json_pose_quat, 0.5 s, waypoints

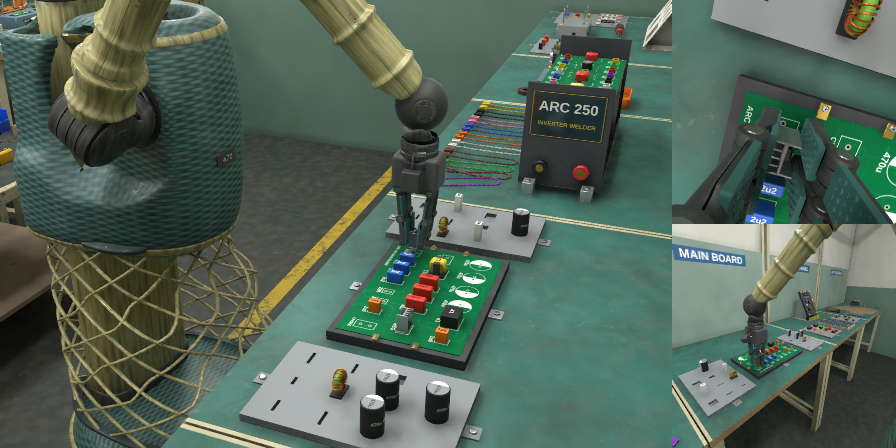R 669 -76 46, 0 0 -100, 99 13 0, 17. Base. Camera 1155 -1191 639, -45 78 -43, 87 50 0
{"arm": {"position": [0.669, -0.076, 0.046], "rotation": [0.000, -0.659, -0.752, 0.000], "gripper": 0.017}, "base": [0.000, 0.000, 0.000]}

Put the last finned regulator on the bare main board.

{"arm": {"position": [0.669, -0.077, 0.043], "rotation": [0.000, -0.658, -0.753, 0.002], "gripper": 0.000}}
